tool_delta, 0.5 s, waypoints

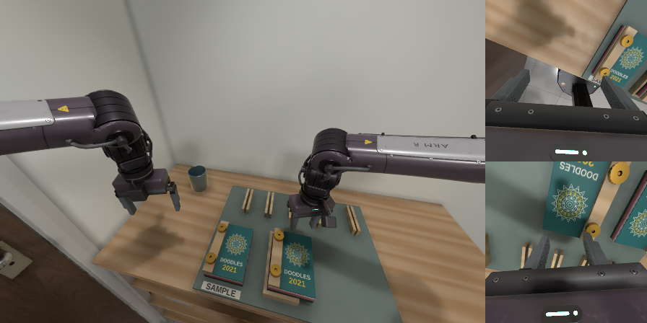R 184 477 313, 0 100 0, -99 0 -12, 51. L -243 396 314, 0 100 0, 99 0 11, 110. Base. Camera 659, 0 60 80, 100 0 0

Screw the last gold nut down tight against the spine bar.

R513464481500500500500 L500501500500500500500 B500500500
